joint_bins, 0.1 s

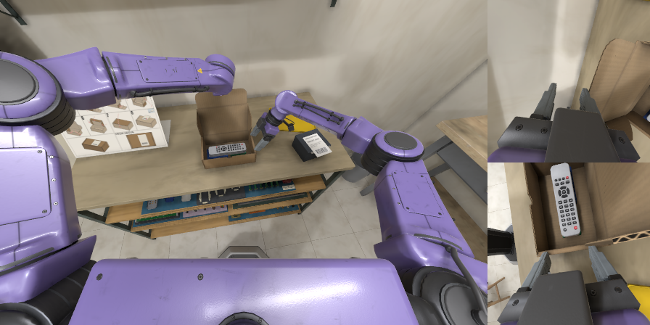R joints 85 25 82 65 -42 -78 -46, 595 -55 931, -7 46 -88, 99 17 0, 75. L joints 123 17 55 86 -97 -68 20, 698 92 1147, 82 14 -55, -55 -9 -83, 47. Torso joints 793. Base. Head 0 57. Camera 116 0 1496, 54 0 -84, 0 -100 0

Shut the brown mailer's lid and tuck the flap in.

128 128 128 128 128 128 128 205 128 130 129 134 126 125 133 130 128 128 128 128 128 128
